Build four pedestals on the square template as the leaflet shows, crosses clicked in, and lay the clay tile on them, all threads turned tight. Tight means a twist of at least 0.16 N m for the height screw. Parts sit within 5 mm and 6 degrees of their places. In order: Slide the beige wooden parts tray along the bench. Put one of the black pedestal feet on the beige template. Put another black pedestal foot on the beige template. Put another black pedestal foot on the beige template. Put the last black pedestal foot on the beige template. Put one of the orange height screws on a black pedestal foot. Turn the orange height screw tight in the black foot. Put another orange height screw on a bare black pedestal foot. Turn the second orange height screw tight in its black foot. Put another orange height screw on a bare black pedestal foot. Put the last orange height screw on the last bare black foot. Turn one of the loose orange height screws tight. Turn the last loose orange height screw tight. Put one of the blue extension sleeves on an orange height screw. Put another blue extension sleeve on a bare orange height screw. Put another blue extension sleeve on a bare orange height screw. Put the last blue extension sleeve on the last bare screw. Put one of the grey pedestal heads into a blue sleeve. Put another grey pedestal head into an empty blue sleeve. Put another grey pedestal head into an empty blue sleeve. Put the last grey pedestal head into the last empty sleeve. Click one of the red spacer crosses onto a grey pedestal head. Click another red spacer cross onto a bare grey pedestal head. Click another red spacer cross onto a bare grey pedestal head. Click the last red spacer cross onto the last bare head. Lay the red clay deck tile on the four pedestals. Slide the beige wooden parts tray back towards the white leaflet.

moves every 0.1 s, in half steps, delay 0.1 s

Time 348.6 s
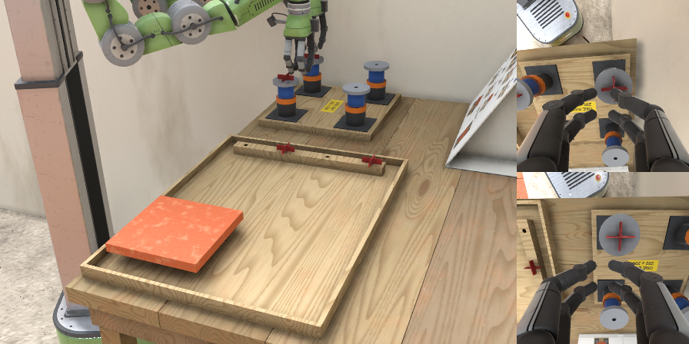C527 R523634660500600500540500591017t519483646i518516646m482516647r482483646e452592638 L534634715500600500552500585017t519517647i518484646m482483646r482516647e458589718

R548498394 L492500457500510500500
R542500390 L492498457500508500500
R538498388 L492498457500508500500
R535498385 L491498455500510500500
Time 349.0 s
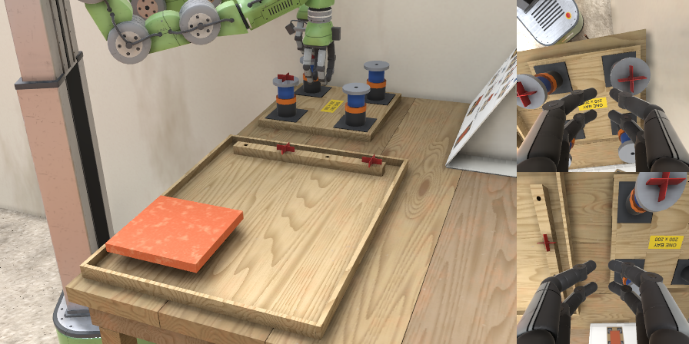C527 R534634638499600500540500592017t519483646i518516646m482516647r482483646e459590629 L533634706500600500558500582017t519517647i518484646m482483646r482516647e458590714

R530498383 L490500456500510500500
R523498379 L491498458500508500500
R518498378 L489498459498508501500
R511498377499502498500 L489498459498510501500
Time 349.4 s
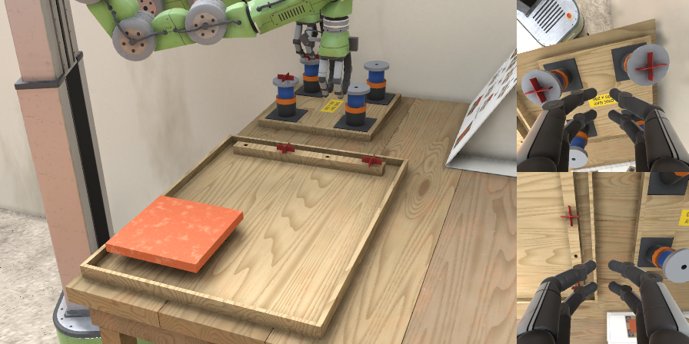C527 R541634614499600501540500592017t519483646i518516646m482516647r482483646e465587618 L531634697500600500563500578017t519517647i518484646m482483646r482516647e457590710

R506498375 L487500460500510500500
R500498377 L488498461500508500500
R496496388 L487498464500508500500
R492498410 L489498472
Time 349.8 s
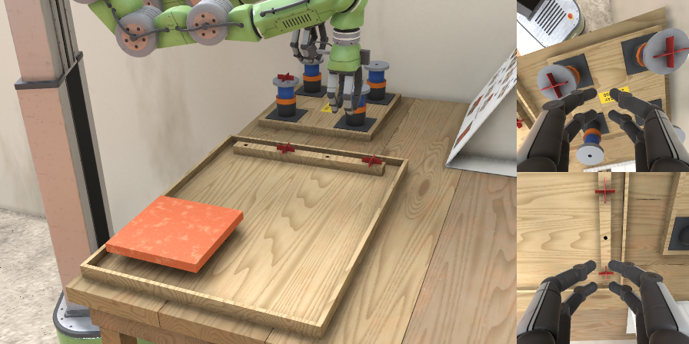C527 R543634587500600501541499591017t519483646i518516646m482516647r482483646e468584605 L529634688500600500568500574017t519517647i518484646m482483646r482516647e456590706

R491498436 L491500482500504500500
R493498468 L494498492
hold
R497496504m500501500
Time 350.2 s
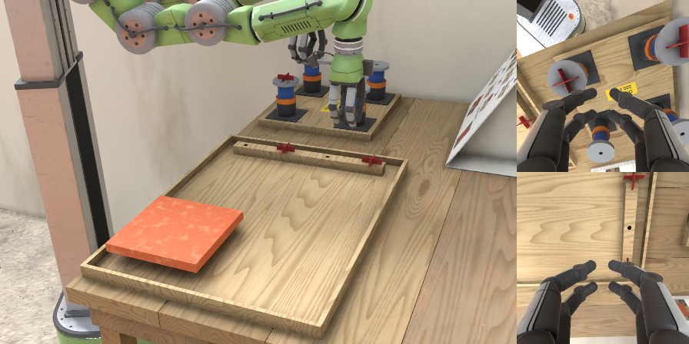C527 R542634572500600501541499591017t519483646i518516646m482516647r482483646e469582597 L528634683500600500570500571017t519517647i518484646m482483646r482516647e456590704

hold
hold
L498500501
R497498504
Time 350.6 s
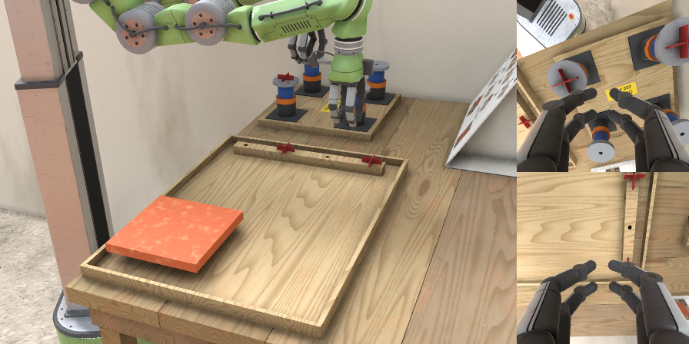C527 R542634572500600500541500591017t519483646i518516646m482517647r482483646e469582597 L528634684500600500570500571017t519517647i518484646m482483646r482516647e456590704

hold
Le498490501
R497496504
hold
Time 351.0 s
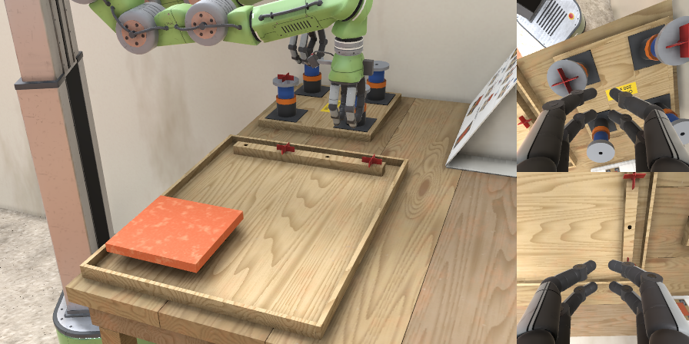C527 R542634573500600500541500591017t519483646i518516646m482517647r482483646e469582598 L528634683500600500570500571017t519517647i518484646m482483646r482516647e456589704

hold
B503503500
B512510500
B524519499
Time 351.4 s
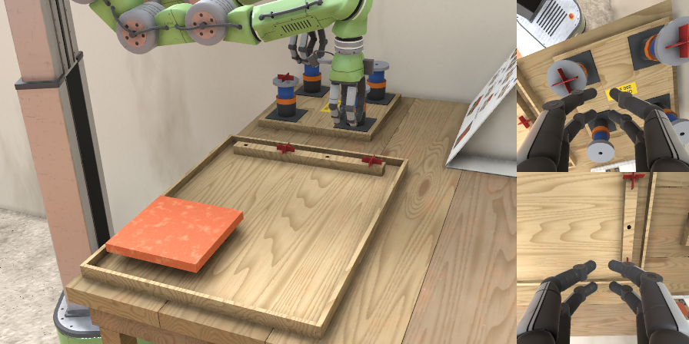C527 R542634573500600501541499591017t519483646i518516646m482517647r482483646e469582598 L529634684500600501570500571017t519517647i518484646m482483646r482516647e456589704

L504502509 B533525499
L508506512498500501500 B536527499
B531524500
B521517500
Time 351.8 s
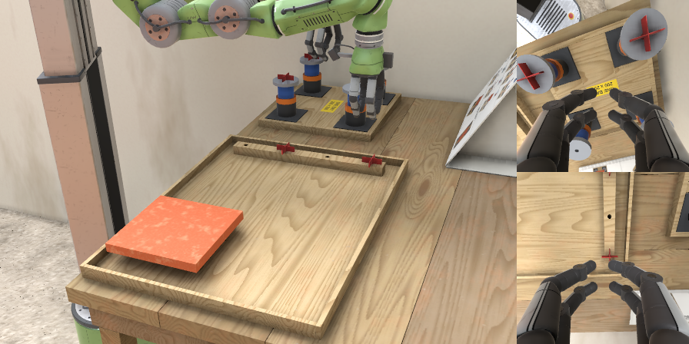C527 R556634584500600500541500591017t519483646i518516646m482517647r482483646e481582607 L543634695499600500570501571017t519517647i518484646m482483646r482516647e468589714

hold
hold
hold
hold
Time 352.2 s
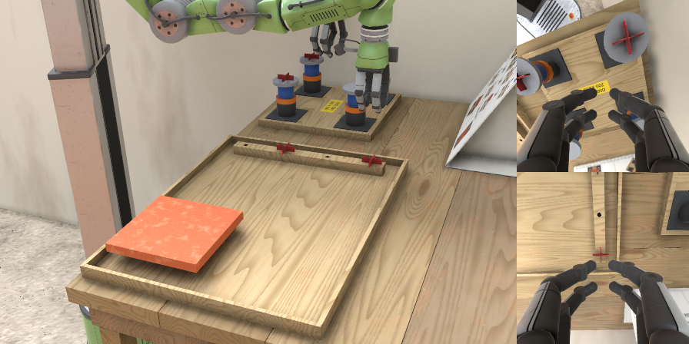C527 R557632587500600500541500591017t519483646i518516646m482517647r482483646e486582611 L544633698500600500570500571017t519517647i518484646m482483646r482516647e472589718

hold
hold
hold
hold
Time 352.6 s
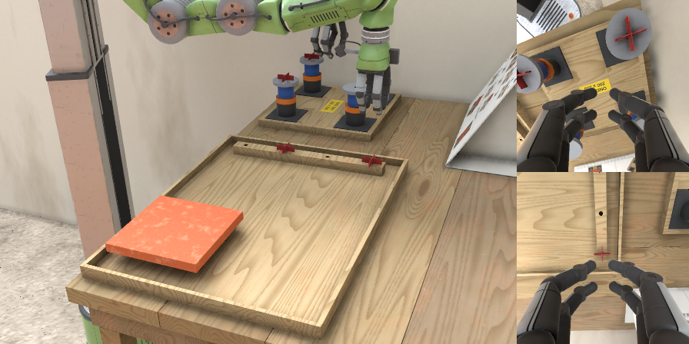C527 R558633587500600500541500591017t519483646i518516646m482517647r482483646e486582611 L545634698500600500570500571017t519517647i518484646m482483646r482516647e473589718

hold
hold
R501514497
R504530500
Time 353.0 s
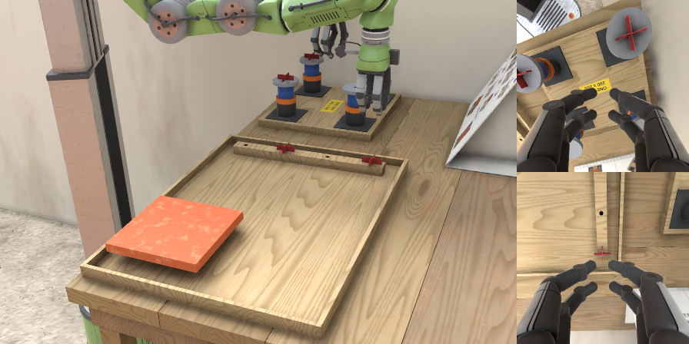C527 R558633586500600500541500591017t519483646i518516646m482517647r482483646e487582611 L545633697500600500570500571017t519517647i518484646m482483646r482516647e473589717

R504548500
R505560497
R503566496
R501564497
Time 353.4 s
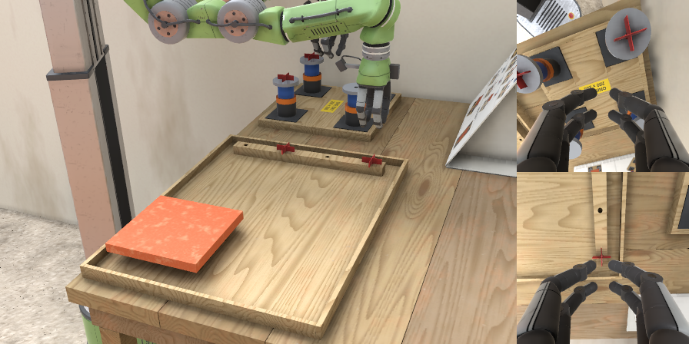C527 R559643587500600500541500591017t519483646i518516646m482517647r482483646e487586611 L545634698500600500570500571017t519517647i518484646m482483646r482516647e473589718

R501552497
R502538499
R504520498
R502510499
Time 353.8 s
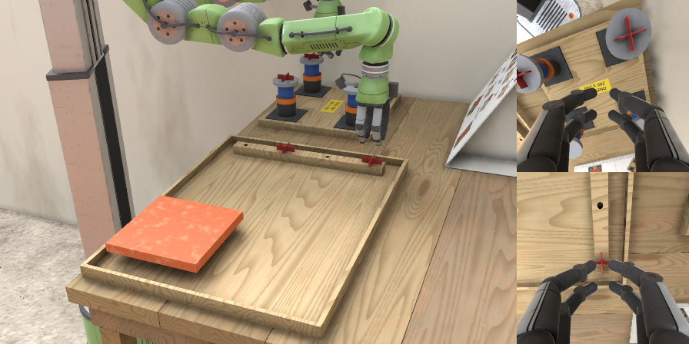C527 R558653587500600500541500591017t519483646i518516646m482517647r482483646e486591611 L545633697500600500570500571017t519517647i518484646m482483646r482516647e473589717

hold
hold
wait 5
R505506496
R506506495
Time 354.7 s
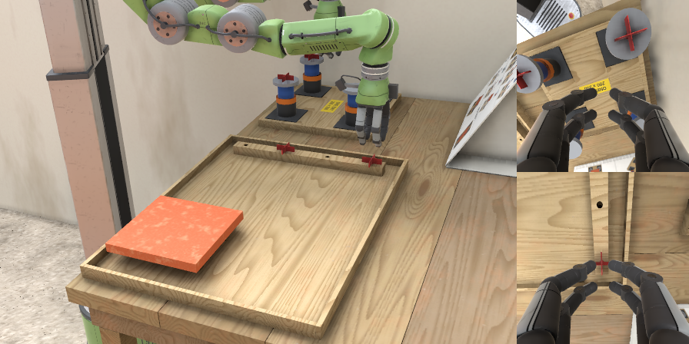C527 R558653587500600500541500591017t519483646i518516646m482517647r482483646e486592611 L545633698500600500570500571017t519517647i518484646m482483646r482516647e473589717

R505506496
hold
hold
R499522498
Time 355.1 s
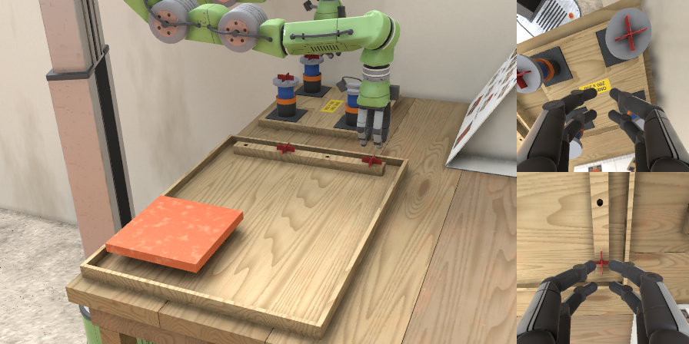C527 R559654586500600500541500591017t519483646i518516646m482517647r482483646e487591611 L545633697500600500570500571017t519517647i518484646m482483646r482516647e473589717

R499540498
R499550498
R501542497t500502500i500498500m500497500r500502500
R501536497t500504500i500496500m500495500r500505500
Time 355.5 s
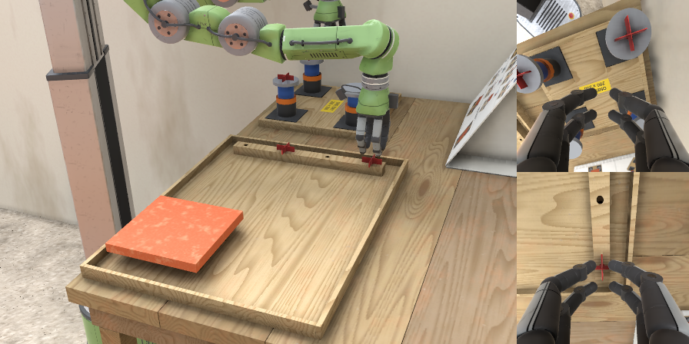C527 R559660586500600500541500591017t519483646i518516646m482517647r482483646e487594611 L545633698500600500570500571017t519517647i518484646m482483646r482516647e473589717

R502526499
R502516499t500504500i500496500m500495500r500505500
Rt500504500i500496500m500495500r500505500
Ri500496500m500495500r500505500
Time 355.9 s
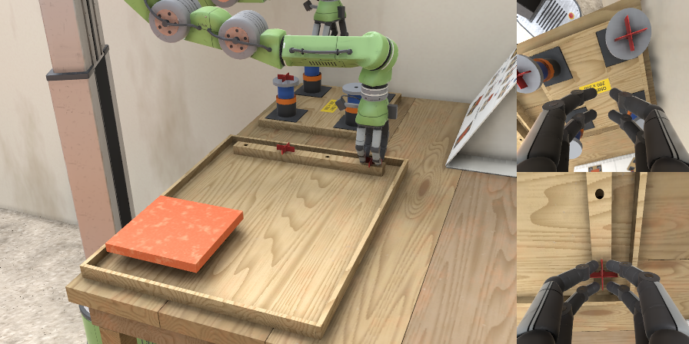C527 R558665586500600500541500591009t519487646i518512646m482512647r482488646e487596611 L545633698500600500570500571017t519517647i518484646m482483646r482516647e473589717

Rt500504500i500496500m500495500r500505500
Rt500504500i500496500m500495500r500505500
Ri500496501m500499500r500501500
R502500499t500500499i500498499m500496498r500503498 L501500497
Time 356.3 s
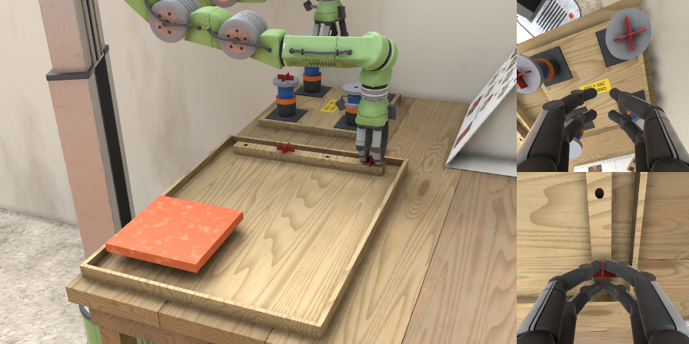C527 R559665586500600500541500591001t519492646i518508646m482508647r482492647e486596611 L545633698500600500570500571017t519517647i518484646m482483646r482516647e473589717

R502482499t500503498i500493497m500491496r500509496 L501492497
R503456496t500507496i500489493m500486493r500514493 L502484499
R503424496t500509496i500489494
R500406496 L502496495
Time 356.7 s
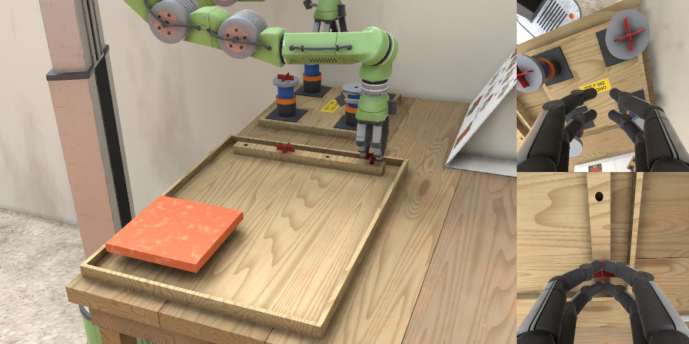C527 R559661586500600500541500591000t519492646i518506646m482507647r482493646e486595611 L545632698500600500570500571017t519517647i518484646m482483646r482516647e473588717

R492396488501502502500m500487494 L498500477500496500500
R485396478501504502500t500507497r500513494 L493500454500492500500
R474414466501508502500 L486502427500486500500
R465438455501510502500 L480502405500482500500
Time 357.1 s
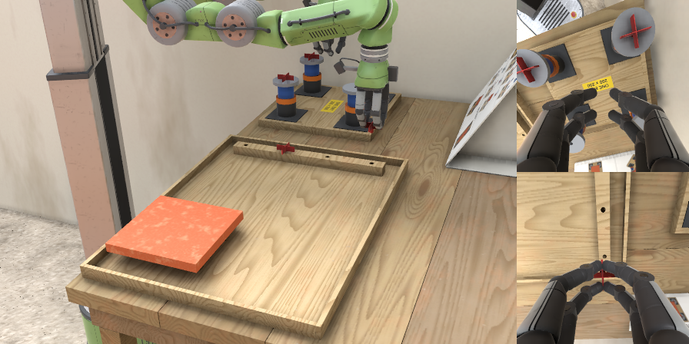C527 R557640584501600500543500591000t519493645i518506645m482506646r482493646e485587610 L544631693500600500568500573017t519517647i518484646m482483646r482516647e474588715

R457468450501512502500 L472500389500480500500
R454490447501512502500 L466500385500480500500
R451504450501512502500 L462502385500480500500
R452504452501512502500 L456502388500478500500
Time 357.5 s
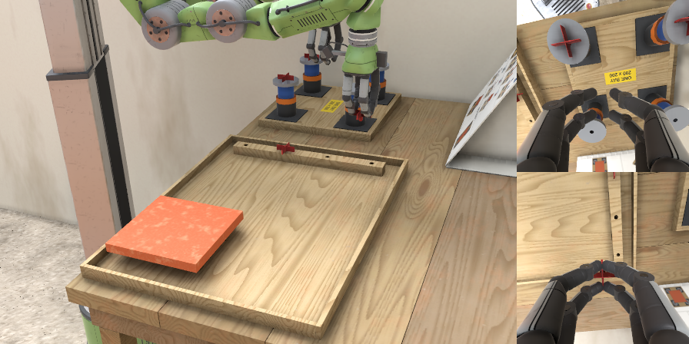C527 R548631575501600500550499587000t519493645i518506645m482506646r482493646e480585606 L538631672500600500558500582017t519517647i518484646m482483646r482516647e473589705

R451504455501514502500 L450502389498478501500
R452502457498514501500 L446502390498480501500
R454502460498512501500 L445502398498480501500
R457502463501510502500 L445502407500482500500
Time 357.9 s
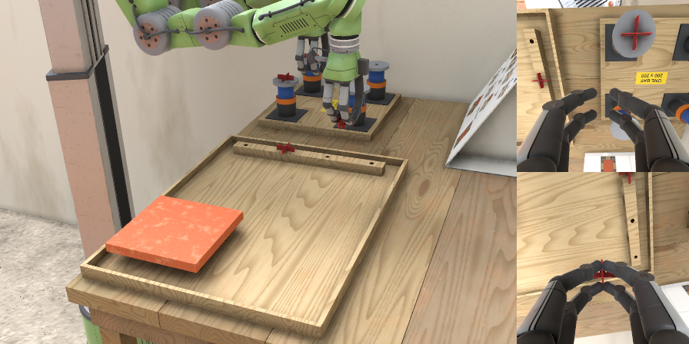C527 R538631566501600500558499582000t519493645i518506645m482506646r482493646e473588603 L528631649500600500544500590017t519517647i518484646m482483646r482516647e470589693

R465504470501508502500 L452502425500484500500
R477504480501506502500 L465502446497488499500
R488504490 L482502473
R498502496
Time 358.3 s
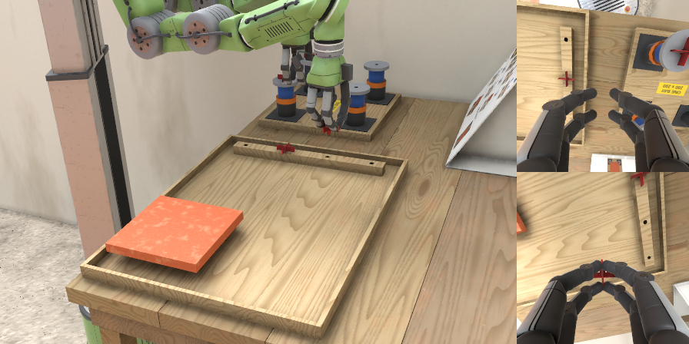C527 R530631560500600500563499578000t519493645i518506645m482506646r482493646e469589601 L517631633500600500534500594017t519517647i518484646m482483646r482516647e466590685

L504502498
hold
hold
hold
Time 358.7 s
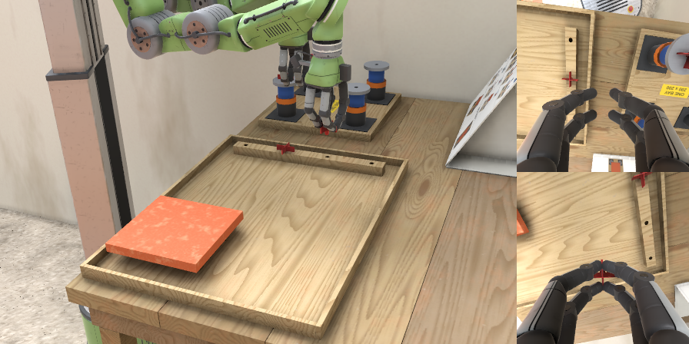C527 R529631560500600500563500578000t519493645i518506645m482506646r482493646e468589601 L517631633500600499533500594017t519517647i518484646m482483646r482516647e465590685

R503502496 L503502496
L507504496
R503504496
hold
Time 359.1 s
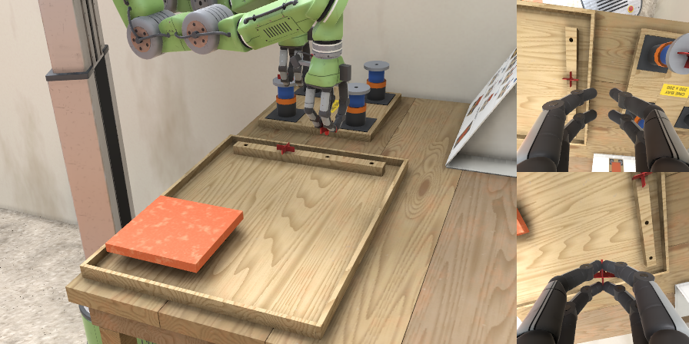C527 R529631560500600500563500578000t519493645i518506645m482506646r482493646e469589600 L517631632500600499533501594017t519517647i518484646m482483646r482516647e465590684

L502504499
hold
hold
B498493494
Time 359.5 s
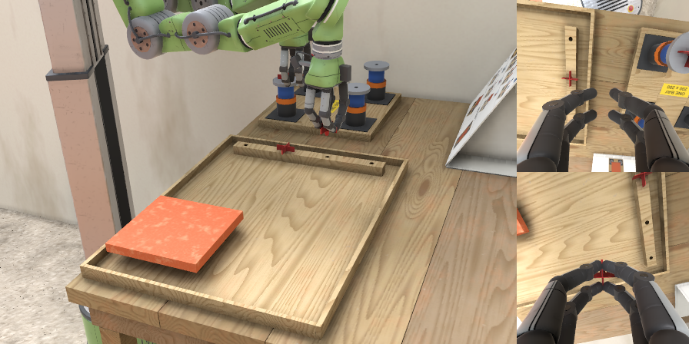C527 R529631559500600500563500578000t519493645i518506645m482506646r482493646e468589600 L517631632500600499533501594017t519517647i518484646m482483646r482516647e466590684

B495481483
B492470473
R498506483502502499500 B492468471
B493474476
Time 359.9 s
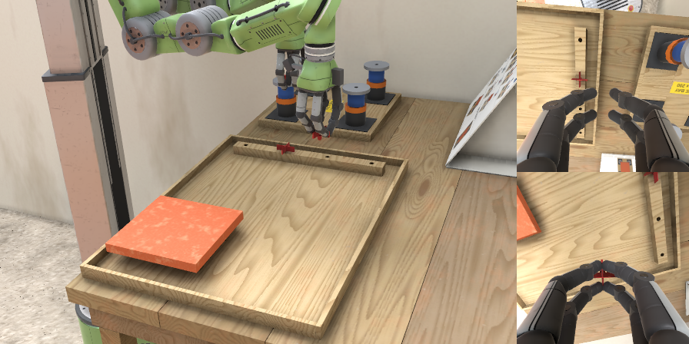C527 R523630549500600500566501575000t519493645i518506645m482507646r482493646e463589591 L514631622500600499537501593017t519517647i518484646m482483646r482516647e464590675

hold
hold
hold
R510498515
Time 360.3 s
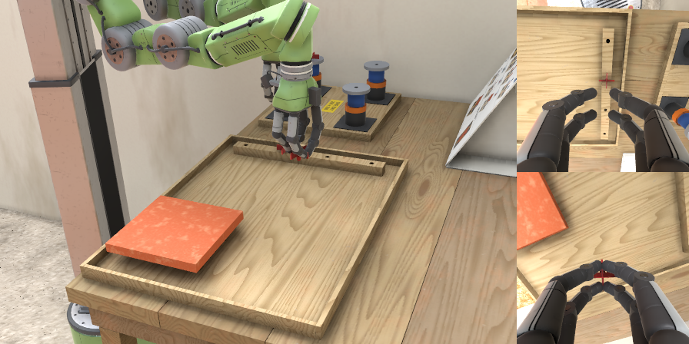C527 R513632533501600501570499571000t519493645i518506645m482506646r482493646e457589581 L507631607501600500541499591017t519517647i518484646m482483646r482516647e461590665

hold
hold
hold
Ri500491496
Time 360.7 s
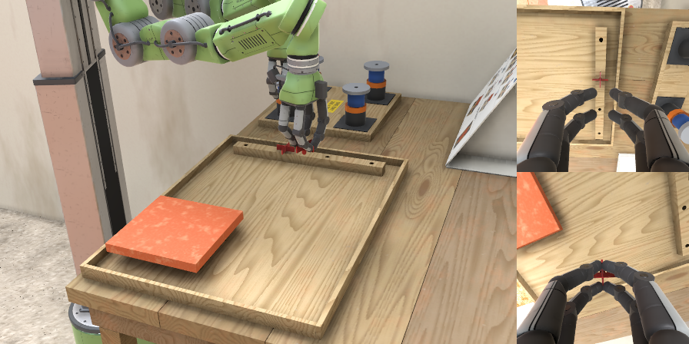C527 R515631537500600500570500572000t519493645i518506645m482506646r482493646e458589582 L509631610500600499541501591017t519517647i518484646m482483646r482516647e462590666

hold
hold
hold
L504516494
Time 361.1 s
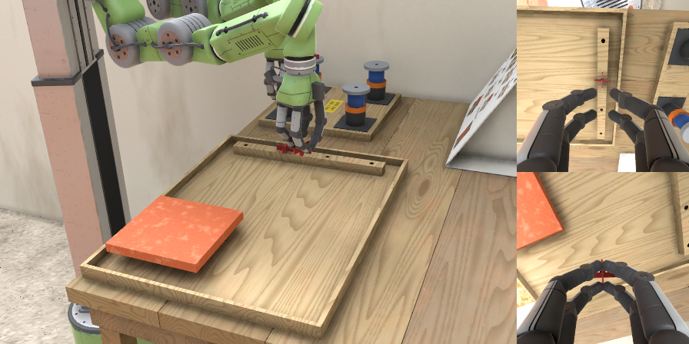C527 R515631536500600500570500572000t519493645i518506646m482507646r482493646e458589582 L509631610500600499541501591017t519517647i518484646m482483646r482516647e462590666

L504532489
L505552491
L506566495
L504574498
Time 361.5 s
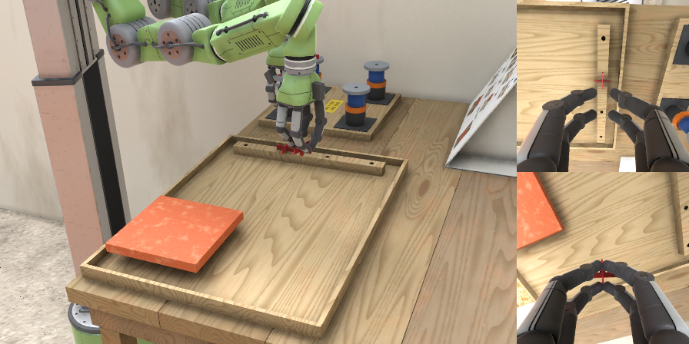C527 R514631536500600500570500572000t519493645i518506646m482507646r482493646e457589582 L509637609500600500541500591017t519517647i518484646m482483646r482516647e462593665

L504570498
L503558496
L501544497
L500524496
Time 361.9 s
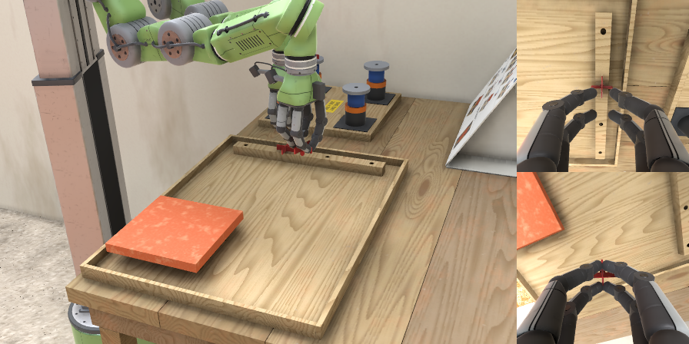C527 R515631536500600500570500572000t519493645i518506646m482507646r482493646e458589582 L510651609500600500541500591017t519517647i518484646m482483646r482516647e461600666

L501510497
hold
hold
hold
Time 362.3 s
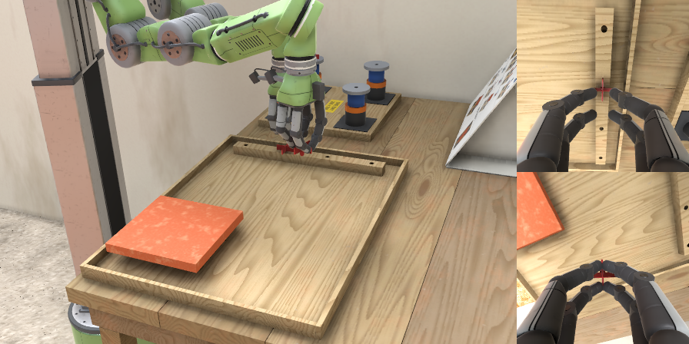C527 R515631536500600500570500572000t519493645i518506646m482507646r482493646e457589582 L509653609500600499541500591017t519517647i518484646m482483646r482516647e461602667

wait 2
L498516496
L494530496500498500500
L495544498
L501548497t499497500i500502500m500502500r500497500
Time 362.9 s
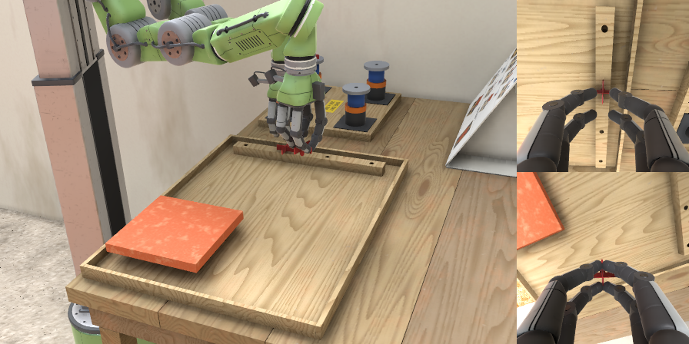C527 R515631536500600500570500572000t519493645i518506646m482507646r482493646e457589582 L509656609500600500540500591017t519517647i518484646m482483646r482516647e460603667

L503544496t499495500i500504500m500504500r500495500
L503534496t500495500i500505500m500504500
L501520497t500495500i500505500m500504500r500495500
Lt500495500i500505500m500505500r500495500
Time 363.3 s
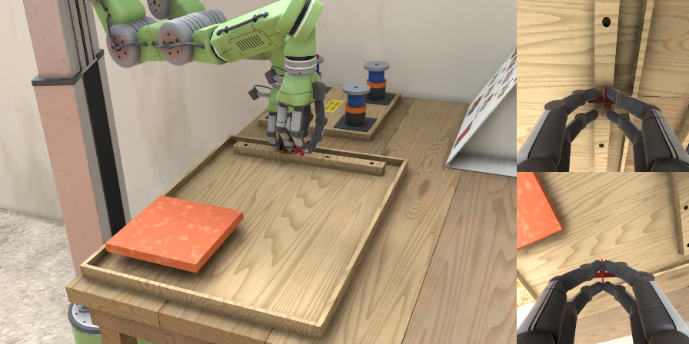C527 R515631536500600500570500572000t519493645i518506646m482507646r482493646e457589582 L508665609500600500540500592010t518512647i518486646m482486646r482513647e460606667

Lt500495500i500505500r500495500
Lt500495500i500505500m500505500r500495500
Lt500496500i500505500m500505500r500495500
Lt500500499i500500499m500505500r500500499
